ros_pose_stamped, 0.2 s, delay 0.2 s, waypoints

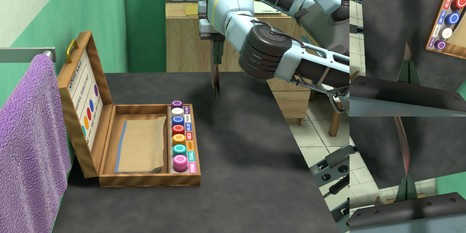R 458 -274 184, 0 -1 -100, 100 -1 0, 2. L 466 -92 183, -1 0 -100, 100 1 -1, 2. Base. Camera 623 1040 680, -2 -85 -53, -100 2 0
right_pose: {position: {x: 0.4579, y: -0.2739, z: 0.1840}, orientation: {x: 0.709, y: 0.705, z: -0.002, w: 0.002}}
right_gripper: {position: 0.0021}
left_pose: {position: {x: 0.4658, y: -0.0918, z: 0.1833}, orientation: {x: -0.703, y: -0.711, z: 0.006, w: 0.003}}
left_gripper: {position: 0.0021}
base: {forward: 0.0000, left: 0.0000, turn_left: 0.000}

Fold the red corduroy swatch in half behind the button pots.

right_pose: {position: {x: 0.4723, y: -0.2511, z: 0.1916}, orientation: {x: 0.709, y: 0.705, z: 0.001, w: 0.005}}
right_gripper: {position: 0.0008}
left_pose: {position: {x: 0.4791, y: -0.0691, z: 0.1913}, orientation: {x: -0.704, y: -0.710, z: 0.002, w: 0.000}}
left_gripper: {position: 0.0000}
base: {forward: 0.0000, left: 0.0003, turn_left: 0.000}
